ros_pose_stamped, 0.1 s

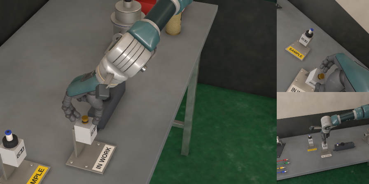R 639 32 131, 0 0 -100, 98 -18 0, 37, tips 15 21 124, 24 75 124, 7 71 125, -10 40 63, -22 40 56. Base. Camera 414 777 836, 10 -77 -63, -99 -14 1
pose: {position: {x: 0.6392, y: 0.0321, z: 0.1310}, orientation: {x: 0.769, y: 0.640, z: 0.000, w: 0.002}}
gripper: {position: 0.0369}
thumb: {thumb_x: 0.0150, thumb_y: 0.0215, thumb_z: 0.1243}
index: {index_x: 0.0236, index_y: 0.0755, index_z: 0.1244}
middle: {middle_x: 0.0066, middle_y: 0.0714, middle_z: 0.1252}
ring: {ring_x: -0.0096, ring_y: 0.0403, ring_z: 0.0635}
little: {little_x: -0.0219, little_y: 0.0399, little_z: 0.0560}
base: {forward: 0.0000, left: 0.0000, turn_left: 0.000}

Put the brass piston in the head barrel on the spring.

pose: {position: {x: 0.6392, y: 0.0323, z: 0.1311}, orientation: {x: 0.769, y: 0.640, z: 0.001, w: 0.002}}
gripper: {position: 0.0352}
thumb: {thumb_x: 0.0150, thumb_y: 0.0217, thumb_z: 0.1243}
index: {index_x: 0.0235, index_y: 0.0712, index_z: 0.1255}
middle: {middle_x: 0.0066, middle_y: 0.0731, middle_z: 0.1251}
ring: {ring_x: -0.0096, ring_y: 0.0403, ring_z: 0.0655}
little: {little_x: -0.0215, little_y: 0.0398, little_z: 0.0580}
